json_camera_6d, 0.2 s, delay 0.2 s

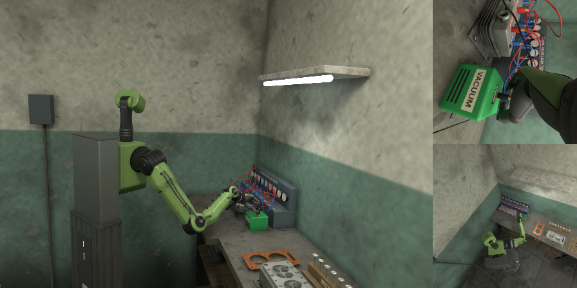R 244 377 1569, 78 61 -13, 28 -15 95, 15, tips 17 26 107, 17 68 108, 6 43 74, -10 40 69. Base. Camera 1513, 5 -99 -16
{"arm": {"position": [0.244, 0.377, 1.569], "rotation": [-0.563, 0.776, 0.285, 0.277, -0.147, 0.949], "gripper": 0.015, "thumb": [0.017, 0.026, 0.107], "index": [0.017, 0.068, 0.108], "middle": [0.006, 0.043, 0.074], "ring": [-0.010, 0.040, 0.069]}, "base": [0.000, 0.000, 0.000]}

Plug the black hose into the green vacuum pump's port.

{"arm": {"position": [0.214, 0.347, 1.576], "rotation": [-0.578, 0.758, 0.303, 0.278, -0.167, 0.946], "gripper": 0.015, "thumb": [0.017, 0.026, 0.107], "index": [0.017, 0.068, 0.108], "middle": [0.006, 0.043, 0.074], "ring": [-0.010, 0.040, 0.067]}, "base": [0.000, 0.000, 0.000]}
